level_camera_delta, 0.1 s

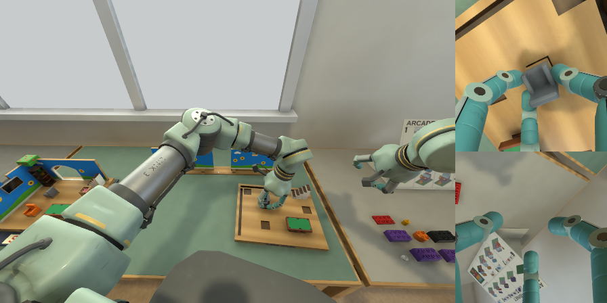R 436 361 355, 22 80 55, -3 -56 83, 49, tips 0 -41 146, 25 15 147, -24 14 147. L 142 535 358, -22 98 -4, 8 5 100, 27, tips 0 32 147, 14 -10 150, -13 -10 150. Base. Camera 590, 0 63 78, 100 0 0

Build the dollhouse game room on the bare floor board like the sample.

R500500500500500500499t500500500i500500500m500500500 L500505500500500501485t500491497i498505498m502506498 B500500500
